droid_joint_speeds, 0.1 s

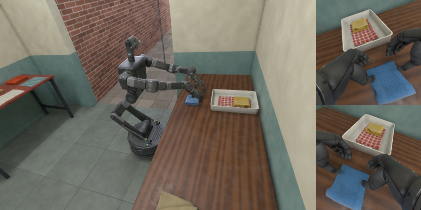R joints 100 24 -114 72 90 -36 62, 642 -57 76, -11 40 -91, 99 0 -12, 48, tips 15 16 124, 21 78 126, 4 78 125, -13 79 122, -28 81 110. L joints 67 17 -53 70 50 -68 50, 645 38 76, -11 -40 -91, -99 -1 13, 48, tips 15 -15 124, 21 -78 125, 4 -78 126, -13 -79 122, -27 -81 109. Torso joints 253. Base. Camera 826 -1386 986, -33 75 -58, 94 31 -13

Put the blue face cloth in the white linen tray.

[-0.01, 0.00, 0.01, -0.01, 0.00, -0.01, -0.01, 0.47, 0.000, 0.000, 0.000, 0.000, 0.000, 0.000, 0.000, 0.000, 0.000, 0.000, 0.000, 0.000, 0.000, 0.000, 0.000, 0.01, 0.00, 0.01, -0.01, 0.00, -0.01, -0.01, 0.47, 0.000, 0.000, 0.000, 0.000, 0.000, 0.000, 0.000, 0.000, 0.000, 0.000, 0.000, 0.000, 0.000, 0.000, 0.000, 0.000, 0.000, 0.000, 0.00]
